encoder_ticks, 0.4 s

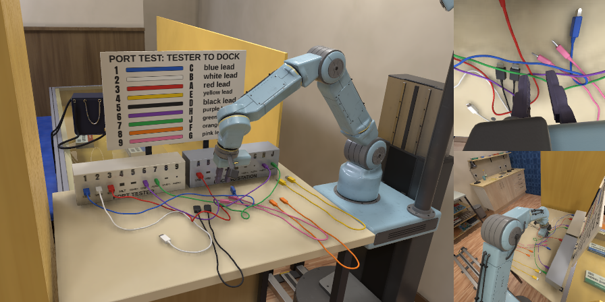R joints -8 34 -4 88 -30 64 82, 628 18 86, 8 -21 -97, -100 -6 -7, 21. Torso joints 429. Base. Camera 1057 973 599, -39 -84 -38, -91 41 5
1952,2439,2007,3050,1705,2777,2985,21,429,0,0,2048

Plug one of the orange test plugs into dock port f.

1892,2350,2035,3219,1694,2730,3085,21,428,0,0,2048
